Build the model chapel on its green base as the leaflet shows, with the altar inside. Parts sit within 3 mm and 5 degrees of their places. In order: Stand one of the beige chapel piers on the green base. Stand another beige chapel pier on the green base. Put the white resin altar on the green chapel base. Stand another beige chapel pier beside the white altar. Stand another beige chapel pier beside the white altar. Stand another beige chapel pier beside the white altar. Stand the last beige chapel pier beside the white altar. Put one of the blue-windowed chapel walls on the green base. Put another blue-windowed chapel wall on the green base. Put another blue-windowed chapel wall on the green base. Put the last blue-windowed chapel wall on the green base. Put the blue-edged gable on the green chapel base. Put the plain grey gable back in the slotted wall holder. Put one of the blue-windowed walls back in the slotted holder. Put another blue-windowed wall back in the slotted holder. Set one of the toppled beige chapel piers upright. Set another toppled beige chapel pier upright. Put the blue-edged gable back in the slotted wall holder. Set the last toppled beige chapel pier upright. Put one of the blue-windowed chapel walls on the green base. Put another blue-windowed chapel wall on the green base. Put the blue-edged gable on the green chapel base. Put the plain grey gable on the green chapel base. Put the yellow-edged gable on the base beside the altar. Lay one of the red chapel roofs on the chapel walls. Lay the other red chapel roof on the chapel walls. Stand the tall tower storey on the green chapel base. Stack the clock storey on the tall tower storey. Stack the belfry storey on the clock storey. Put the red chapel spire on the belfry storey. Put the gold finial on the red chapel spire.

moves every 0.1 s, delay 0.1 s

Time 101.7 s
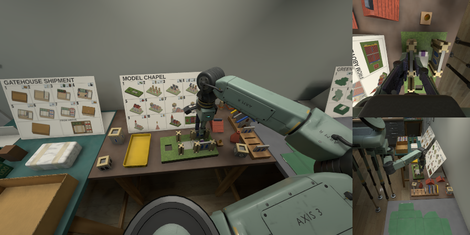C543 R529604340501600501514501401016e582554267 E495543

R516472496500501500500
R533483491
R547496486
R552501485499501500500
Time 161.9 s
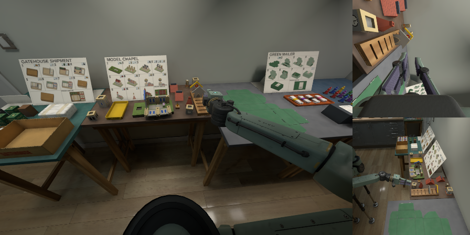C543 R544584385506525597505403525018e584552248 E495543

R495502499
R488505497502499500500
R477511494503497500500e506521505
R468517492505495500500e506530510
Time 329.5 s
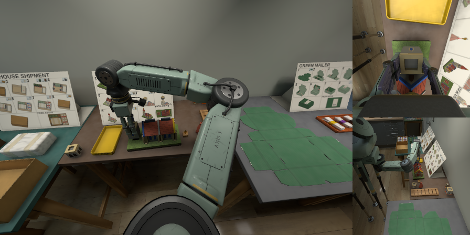C543 R449600341500600500487500599047e537550321 E495543

R500507500
R500505500
R500504500
R500504500
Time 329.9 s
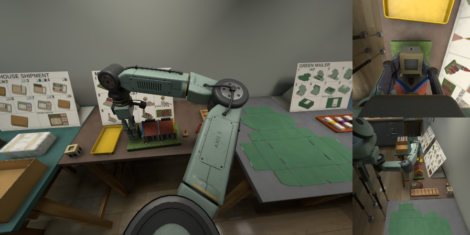C543 R449603341500600500487500599047e537551321 E495543

R500505500
R500505500
hold
hold
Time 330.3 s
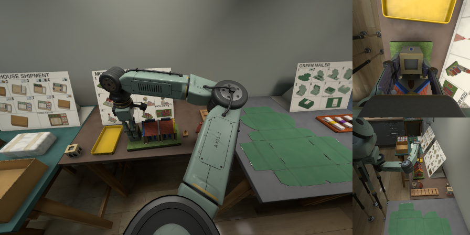C543 R449605341500600500487500599047e537552321 E495543

hold
R500501500500500500510
hold
hold
hold
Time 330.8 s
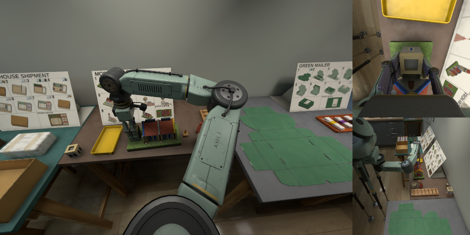C543 R449606341500600500487500599055e537552321 E495543

hold
hold
R500497500
R500491500
R500482500
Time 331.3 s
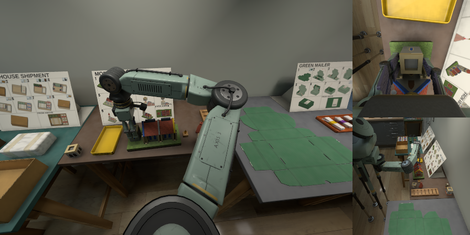C543 R449605341500600500487500599057e537552321 E495543

R500472500e498486496
R501463500e497481494
R502453500e495478493
R512456499500501500503e504482489
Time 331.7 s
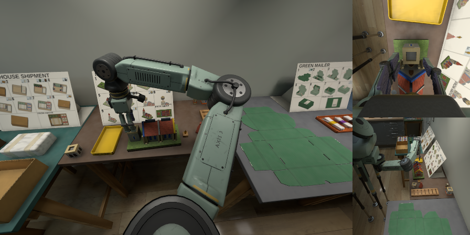C543 R450593341500600500487500599057e537547320 E495543

R529468498500503500500e520489483
R545483498500505500500e534498478
R552496497500506500500e541506476
R554503497499506500500e542510474
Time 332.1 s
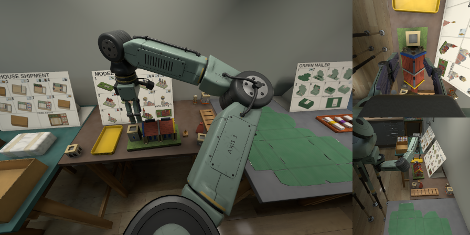C543 R463580341499600501492499600060e544542313 E495543

R555504497499506499500e540512472
R556504497499506499500e538513469
R556504496500506499500e537514467
R555504496500506499500e534504460
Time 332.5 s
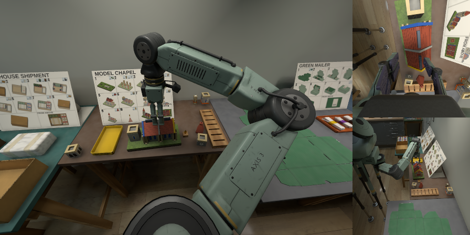C543 R486582339499600500500500600060e561547301 E495543

R555504497500506500500e530497454
R556506497499506500500e527502456
R554509497499506499500e524510462
R551516497500506499500e519504460
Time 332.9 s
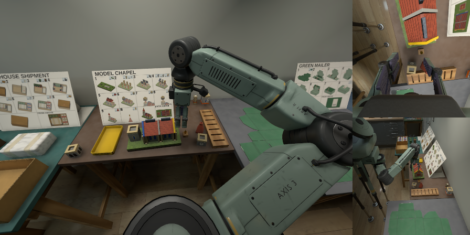C543 R509584337499600500509500600060e574549284 E495543

R549523497500505499500e517505460
R544529497500504499500e515512467
R533534498500504500500e513521478
R521532499e509519486
